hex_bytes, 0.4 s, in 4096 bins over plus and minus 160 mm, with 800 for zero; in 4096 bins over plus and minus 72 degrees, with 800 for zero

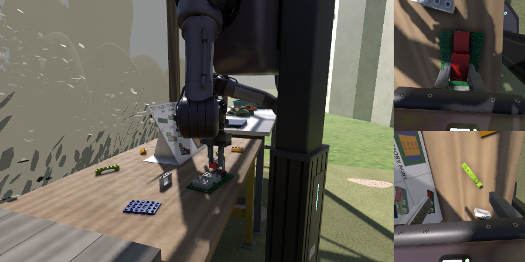R 70 193 1176, 0 100 0, 93 0 -38, 110. L 69 300 891, 0 100 0, 81 0 -59, 30. Base. Camera 1106, 0 19 98, 100 1 0

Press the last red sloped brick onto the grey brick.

8027FC80280080080000081486183F8037FE7B3FF6800800800
